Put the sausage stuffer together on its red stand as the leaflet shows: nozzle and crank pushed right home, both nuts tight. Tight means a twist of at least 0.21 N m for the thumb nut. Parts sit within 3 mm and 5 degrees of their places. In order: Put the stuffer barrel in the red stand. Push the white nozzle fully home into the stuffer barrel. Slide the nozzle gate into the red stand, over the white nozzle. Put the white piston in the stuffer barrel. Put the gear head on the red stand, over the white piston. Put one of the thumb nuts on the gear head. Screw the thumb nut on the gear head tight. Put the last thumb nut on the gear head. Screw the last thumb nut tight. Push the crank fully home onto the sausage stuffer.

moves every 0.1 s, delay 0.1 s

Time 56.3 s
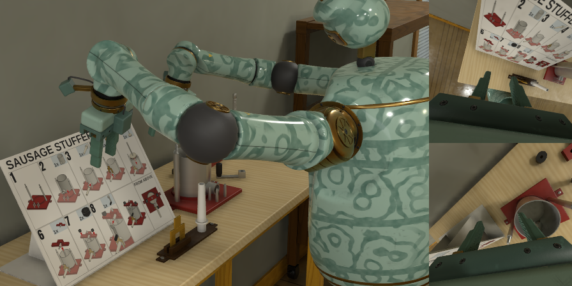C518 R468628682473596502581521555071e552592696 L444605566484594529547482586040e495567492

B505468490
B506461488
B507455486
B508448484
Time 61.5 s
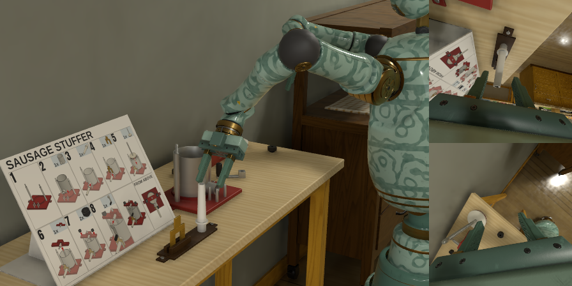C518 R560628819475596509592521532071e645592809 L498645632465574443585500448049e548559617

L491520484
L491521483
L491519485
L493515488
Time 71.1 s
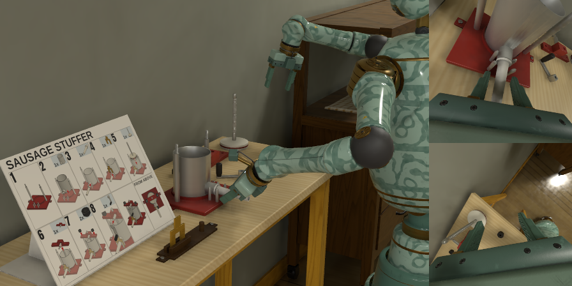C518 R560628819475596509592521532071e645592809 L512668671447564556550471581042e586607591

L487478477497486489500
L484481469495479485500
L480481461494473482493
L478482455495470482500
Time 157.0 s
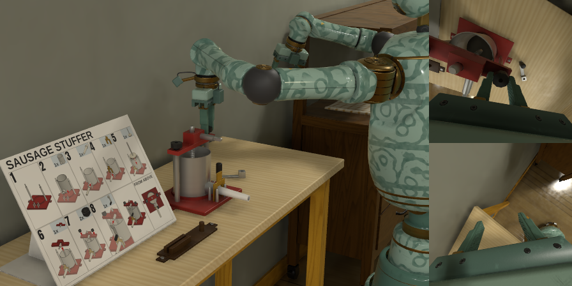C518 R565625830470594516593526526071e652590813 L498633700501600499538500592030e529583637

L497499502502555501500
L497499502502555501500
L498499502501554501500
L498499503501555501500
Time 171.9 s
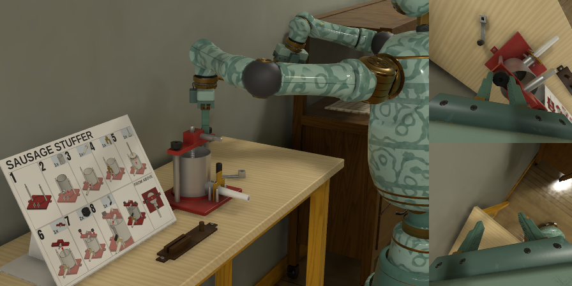C518 R564625830470594516593525526071e652590813 L497633701500600500490500400030e530579637

L501500500501512500500
hold
hold
L501500500501500500510
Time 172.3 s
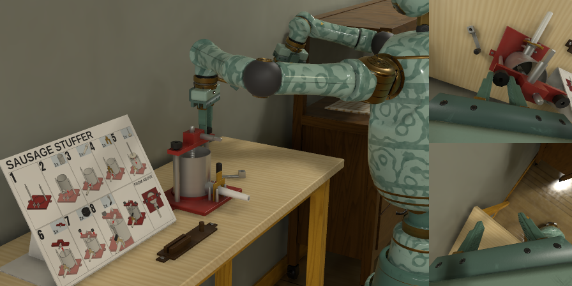C518 R564625830470594516593525526071e652590813 L497633701500600500463500407030e530579637

hold
hold
hold
L500499500500496500500
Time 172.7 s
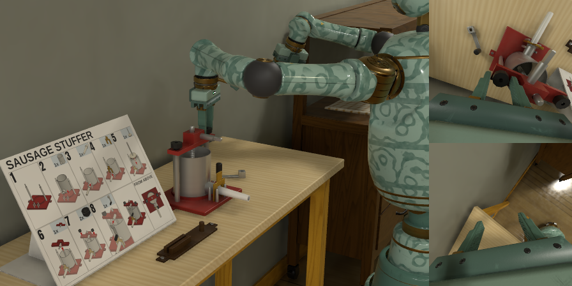C518 R564625830470594516593525526071e652590813 L497634701500600501463500407040e530579636

L500499500500477500500
L500499499500456500500
L501500499501446500500
L501500499501443500500e499500499
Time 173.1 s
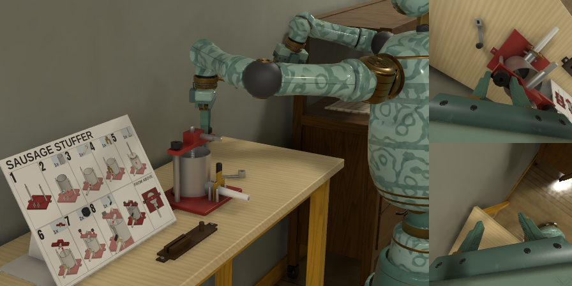C518 R564625830470594516593525526071e652590813 L497633701499600500497500400040e530580637

L500499499500442500500
L501499499500443500500
L501500499501443500500
L501500499501442500500
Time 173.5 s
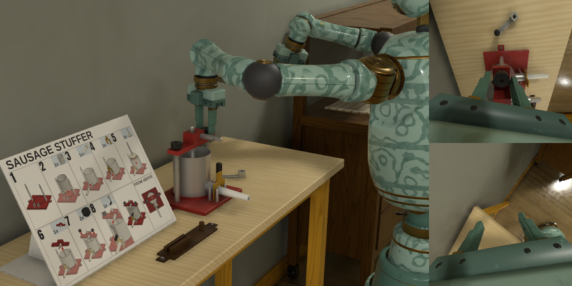C518 R564625830470594516593525526071e652590813 L497633700499600500574500433040e530580636

L501499500501442500500
L501499500501441500500
L501499500500442500500
L502500500500443499500
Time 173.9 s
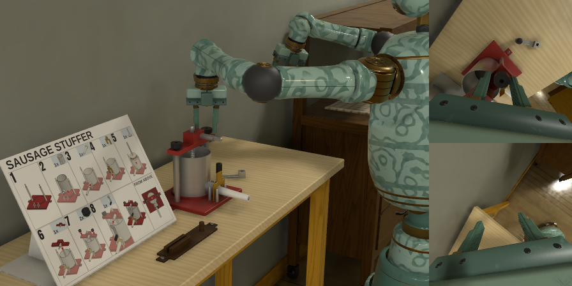C518 R564625830470594516593525526071e652590813 L497633700499600500599501515040e530582636

L501500500501442500500e500499499
L501499500501443500500
L501499501501443500500
L501500501500443500500
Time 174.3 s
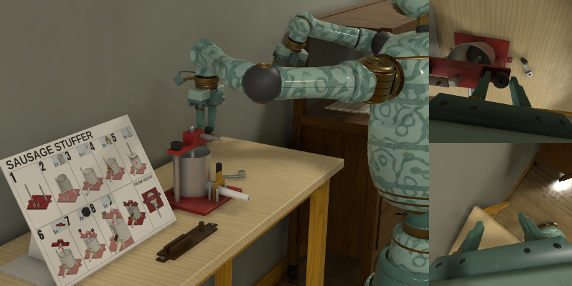C518 R564625830470594516593525526071e652590813 L498633700500600500551500586040e530582636

L500500500500442500500
L500499500501443499500
L500499500501443499500
L500500500500443500500
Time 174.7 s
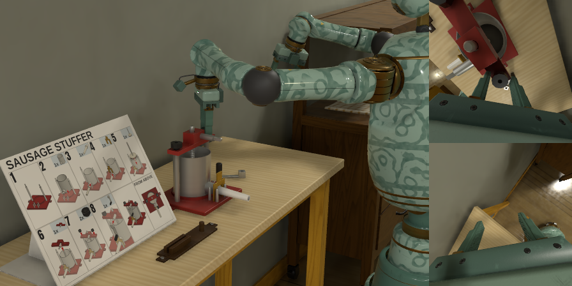C518 R564625830470594516593525526071e652590813 L498633701500600500467500594040e530584637

L500500501500443500500
L501499501501443500500
L500499500501442500500e500500500
L500500499500443499500
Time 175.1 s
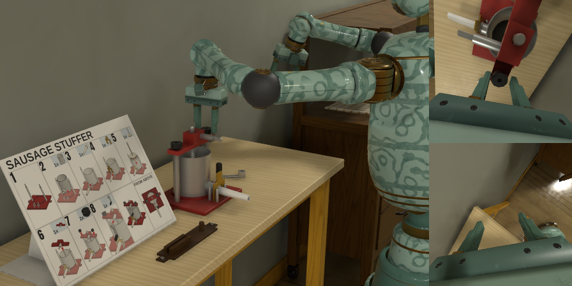C518 R564625830470594516593525526071e652590813 L497633701500600500411499545040e529586637

L500500499500444499500
L500500500501451500500
L500499500501470500500
L500499499500489500460
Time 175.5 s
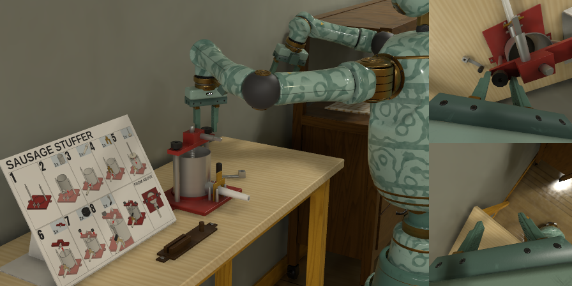C518 R564625830470594516593525526071e652590813 L497633701499600501411500455040e529587637

hold
hold
hold
L500499499500504500500
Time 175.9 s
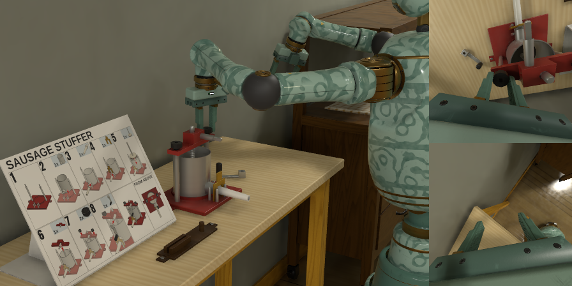C518 R564625830470594516593526526071e652590813 L497633701500600501416500446030e529587637

L500499500500524501500
L500500500500545501500
L500500499499554501500
L500500499499558501500
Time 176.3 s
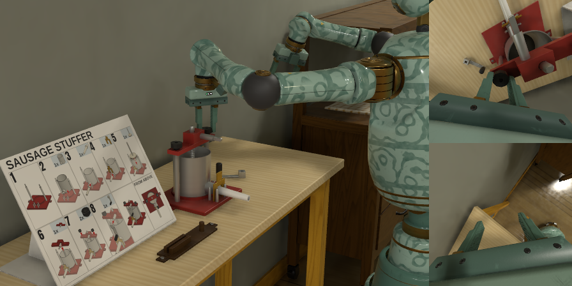C518 R564625830470594516593526526071e652590813 L497633701500600501402500478030e529586637

L500500499499558501500
L499500499500558501500
L499500499500557502500
L499500499500558502500e500492499
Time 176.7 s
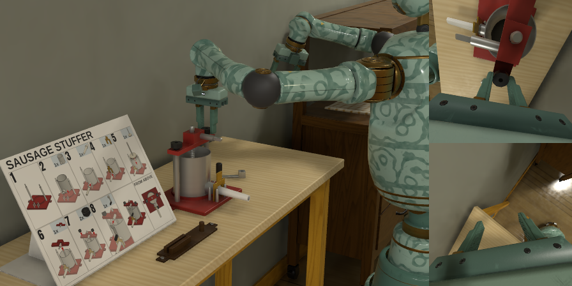C518 R565625830470594516593526526071e652590813 L498633701501600500421501561030e529585637

L498500499500558502500
L498500499500558502500
L498500499500559502500
L498500500500558502500
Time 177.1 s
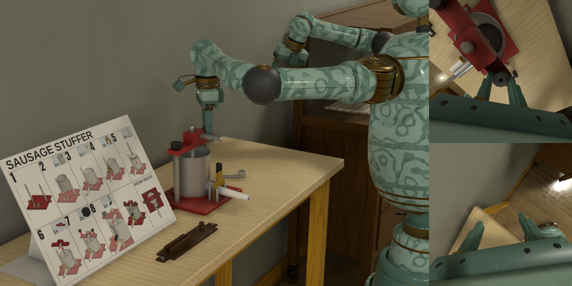C518 R565625830470594516593526526071e652590813 L498634700501600500496501600030e530583637

L497500500500558502500
L497500500501558502500
L497500500501558502500
L497500501501558501500
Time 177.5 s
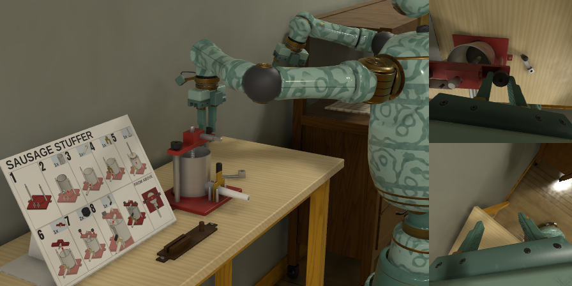C518 R564625830470594516593526526071e652590813 L498634700501600499566500575030e530582636

L498500501500559501500
R500500500 L498500501501559501500
L498500501501558501500
L498500502501558501500
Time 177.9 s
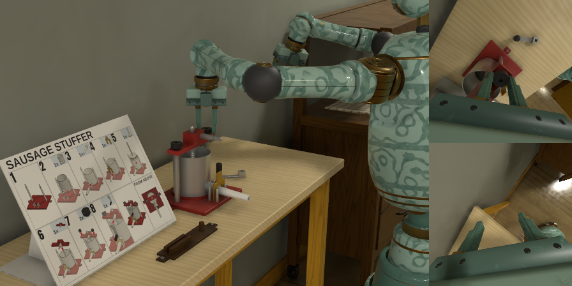C518 R564625830470594516593526526071e652590813 L498634700500600499599500485030e530582636

L499500502501559501500e500495499
L499500502501559501500
L499500502501558501500
L500500501501557501500
